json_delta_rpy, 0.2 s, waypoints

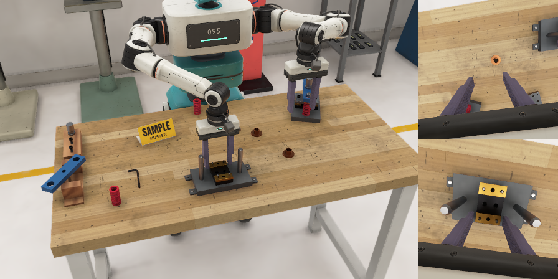R 559 -90 50, 0 1 -100, 2 -100 -1, 67. L 510 210 188, 0 0 -100, 2 -100 0, 68. Base. Camera 1651 -368 976, -78 18 -59, 23 97 -1

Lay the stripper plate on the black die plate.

{"right": {"position": {"x": -0.7, "y": 0.7, "z": 19.0}}, "left": {"position": {"x": -0.1, "y": 0.0, "z": 0.0}}, "base": {"forward": 0.1, "left": 0.0, "turn_left": 0.0}}
